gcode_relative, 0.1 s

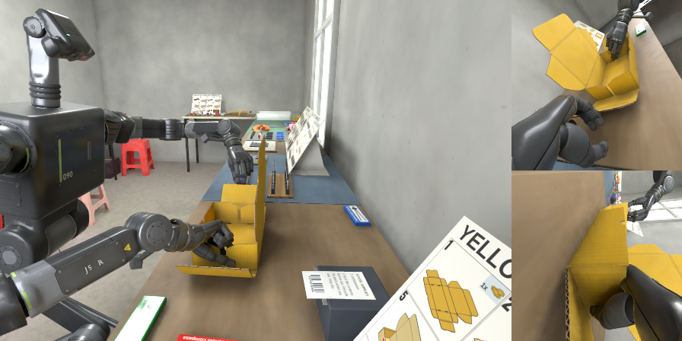R 528 -123 23, 73 5 -68, 4 99 12, 0, tips 12 41 123, 21 52 125, 6 53 124, -10 43 56, -22 42 51. L 496 269 81, 9 -18 -98, -44 88 -21, 25, tips 15 -27 124, 24 -67 125, 6 -67 125, -10 -40 66, -21 -39 60. Base. Camera 631 -732 421, -7 96 -28, 100 7 0

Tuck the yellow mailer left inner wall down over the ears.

T1 G91 G1 X0.0 Y0.0 Z0.0 A0.0 B0.0 C0.0 S0.5
T2 G91 G1 X0.0 Y0.0 Z0.0 A0.0 B0.0 C0.0 S24.9
